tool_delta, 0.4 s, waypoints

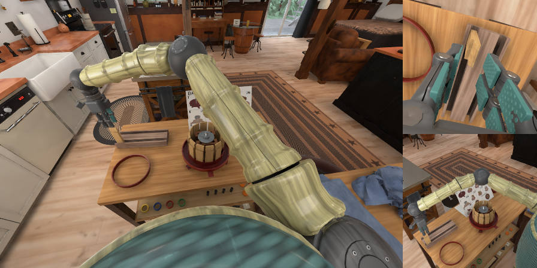R -487 501 568, 0 100 -1, -9 1 100, 30. Base. Camera 705, 0 72 69, 100 0 0

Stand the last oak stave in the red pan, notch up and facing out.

R505504501499501500500 B500500501
